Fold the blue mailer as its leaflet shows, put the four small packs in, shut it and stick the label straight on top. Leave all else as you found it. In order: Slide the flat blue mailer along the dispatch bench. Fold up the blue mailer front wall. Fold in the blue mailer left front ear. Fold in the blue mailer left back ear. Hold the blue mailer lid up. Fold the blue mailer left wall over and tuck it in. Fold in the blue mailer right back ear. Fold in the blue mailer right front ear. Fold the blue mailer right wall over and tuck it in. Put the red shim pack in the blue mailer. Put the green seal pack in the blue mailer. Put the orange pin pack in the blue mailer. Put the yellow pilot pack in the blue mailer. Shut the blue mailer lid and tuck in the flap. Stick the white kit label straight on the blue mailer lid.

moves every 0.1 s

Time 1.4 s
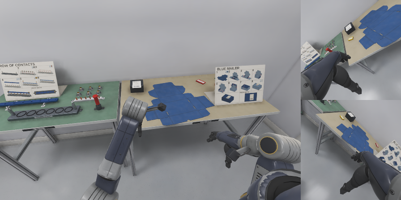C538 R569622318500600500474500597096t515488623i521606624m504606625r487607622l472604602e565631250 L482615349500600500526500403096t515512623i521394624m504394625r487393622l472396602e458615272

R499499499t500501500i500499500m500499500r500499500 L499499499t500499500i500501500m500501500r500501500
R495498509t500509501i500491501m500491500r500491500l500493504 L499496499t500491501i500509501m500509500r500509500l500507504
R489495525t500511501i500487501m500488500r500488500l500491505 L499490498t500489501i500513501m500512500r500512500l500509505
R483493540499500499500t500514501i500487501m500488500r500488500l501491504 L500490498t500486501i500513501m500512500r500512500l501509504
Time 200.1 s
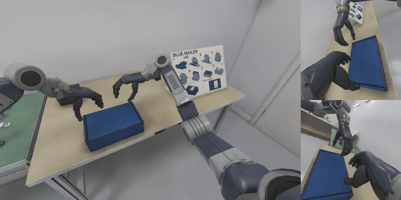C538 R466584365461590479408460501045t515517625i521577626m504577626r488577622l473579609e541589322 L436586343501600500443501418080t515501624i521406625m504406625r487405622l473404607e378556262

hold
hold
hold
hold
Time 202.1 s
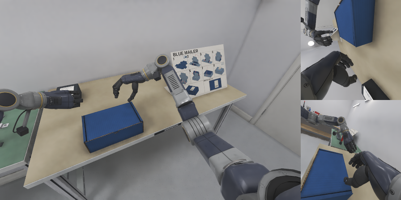C538 R466585364461589478408460501045t515517625i521577626m504577626r488577622l473579609e540589320 L403592363477554581403479486031t516475623i521430625m504428625r487427622l472425609e376578249

L484509509507513532500t499504501i500498501m500499501e500491506
L486509508505512532500m500499500
L487510507505511532500t500505501
L487510507505511533500
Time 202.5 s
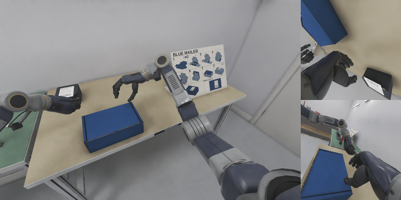C538 R466585364461589478408460501045t515517625i521577626m504577626r488577622l473579609e540589320 L396596367471533590423436499035t515478624i521428626m504428625r487427622l472425609e375575250

L488509507504511533500i500499500e499489504
L488509507504510533500e499488504
L486509507505510532500
L486509507505511532500
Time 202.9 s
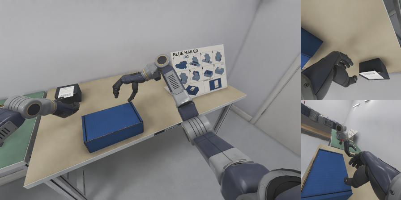C538 R466585364461589478408460501045t515517625i521577626m504577626r488577622l473579609e540589320 L389599371475513596464407503036t515479624i521428626m504428625r487427622l472425609e375571251

L485510507504510529500
L487508507504509525500
L493504504502506515500
hold
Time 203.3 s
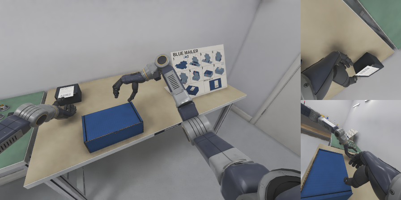C538 R466585364461589478408460501045t515517625i521577626m504577626r488577622l473579609e541589320 L385603375486500599500400500036t515479624i521428626m504428625r487427622l472425609e375571251

L500499499
hold
L500499501t500496500i500505500m500504500r500505500l500505500
L495498513t500489500i500511500m500511500r500511500l500511500
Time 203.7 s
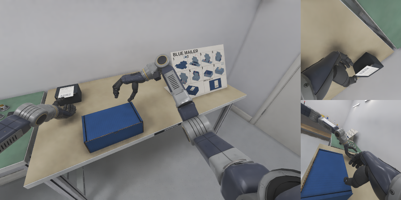C538 R466585364461589478408460501045t515517625i521577626m504577626r488577622l473579609e540589320 L384603376486501599500400501032t515477624i521430626m504429625r487429622l472428609e375571252

L489497525t500496500i500503500m500501500r500506500l500506500
L489498527i500503500m500502500r500503500
L492498521t500497500i500504500m500504500r500503500l500503500
L495498512t500496500m500505500
